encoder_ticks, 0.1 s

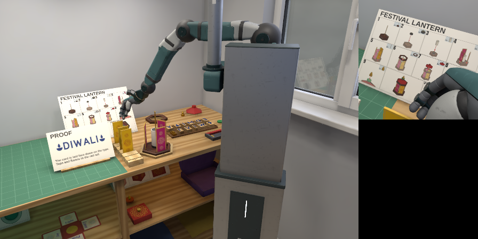R joints -82 80 67 -12 42, 132 717 186, -36 31 -88, 65 76 0, 19, tips 15 30 125, 21 64 125, 4 64 125. Torso joints 936. Base. Camera -1112 -71 729, 87 32 -37, 34 -94 -1
1120,2962,2808,1906,2525,19,15,30,125,21,64,125,4,64,125,936,0,0,2048

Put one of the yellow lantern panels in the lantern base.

1109,3018,2702,1955,2525,19,15,29,124,21,63,125,4,64,125,936,0,0,2048
